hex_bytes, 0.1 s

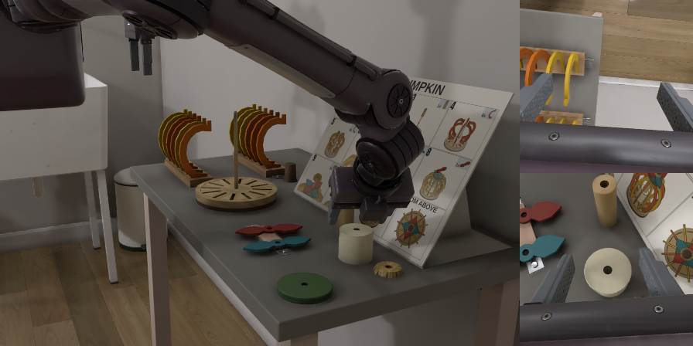R 154 313 848, -5 71 71, 100 0 7, 68. L -296 140 1438, 0 100 0, -44 0 90, 110. Base. Camera 1146, 0 28 96, 100 0 0

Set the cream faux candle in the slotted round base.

79480586E80080080062D800800800800800800000800800800
